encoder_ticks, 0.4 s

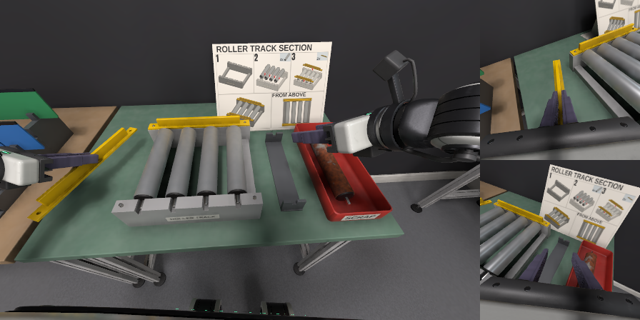R joints 93 65 -85 137 -123 62 56, 485 -153 976, 69 32 -65, 43 -90 0, 61. L joints -11 43 38 124 -114 81 -11, 452 426 898, 72 -19 -67, -25 -97 0, 9. Torso joints 288. Base. Head 2 49. Camera 148 3 1254, 66 2 -75, 4 -100 0
3107,2791,1076,3609,654,2755,2680,61,1918,2536,2481,3463,747,2967,1925,9,288,0,0,2048,2073,2602

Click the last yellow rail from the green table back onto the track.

3107,2791,1076,3609,654,2755,2680,61,1942,2568,2491,3473,772,2996,1960,0,288,0,0,2048,2073,2602
